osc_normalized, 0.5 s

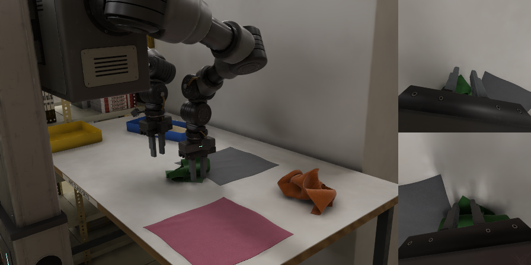R 406 36 18, 0 0 -100, -100 8 0, 27. L 369 216 61, 0 0 -100, 99 16 0, 27. Base. Camera -288 -893 514, 58 76 -29, 79 -61 -4

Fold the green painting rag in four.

[0.000, 0.003, -0.033, 0.000, 0.000, -0.013, 0.63, 0.000, 0.000, 0.000, 0.000, 0.000, 0.000, 0.51, 0.000, 0.000, 0.000]
